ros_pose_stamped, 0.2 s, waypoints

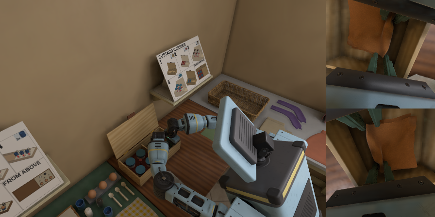R 655 -26 39, 11 -1 -99, 99 0 11, 18. L 655 74 41, 12 -15 -98, -99 -1 -12, 18. Base. Camera 82 678 1141, 51 -57 -65, -74 -67 0
right_pose: {position: {x: 0.6548, y: -0.0264, z: 0.0389}, orientation: {x: 0.705, y: 0.707, z: 0.038, w: 0.042}}
right_gripper: {position: 0.0184}
left_pose: {position: {x: 0.6550, y: 0.0739, z: 0.0407}, orientation: {x: 0.703, y: -0.705, z: 0.093, w: 0.010}}
left_gripper: {position: 0.0181}
base: {forward: 0.0000, left: 0.0000, turn_left: 0.000}

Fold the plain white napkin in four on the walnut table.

right_pose: {position: {x: 0.6488, y: -0.0265, z: 0.0485}, orientation: {x: 0.706, y: 0.707, z: 0.030, w: 0.033}}
left_pose: {position: {x: 0.6485, y: 0.0738, z: 0.0502}, orientation: {x: 0.704, y: -0.705, z: 0.084, w: 0.018}}
base: {forward: -0.0002, left: -0.0002, turn_left: 0.000}
